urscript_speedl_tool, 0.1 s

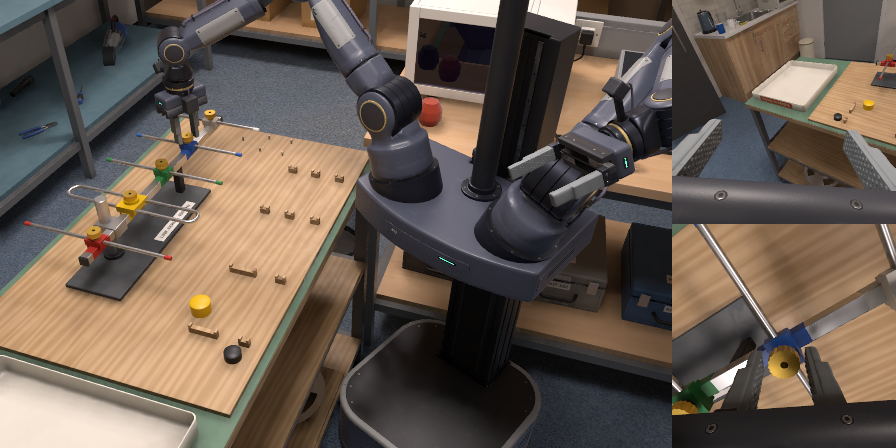R -348 826 1377, 0 100 0, 70 0 71, 37. L 296 551 793, -90 31 -32, -24 27 93, 110. Base. Camera 972, 1 62 78, 100 -1 0

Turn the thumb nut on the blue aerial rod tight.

speedl(in_tool([0.000, 0.000, 0.000, -0.01, 0.00, -1.79]), a=5) # right
rq_move(221) # right
speedl(in_tool([0.000, 0.000, 0.000, 0.00, 0.00, 0.00]), a=5) # left
rq_move(0) # left
set_base([0.000, 0.000, 0.00])
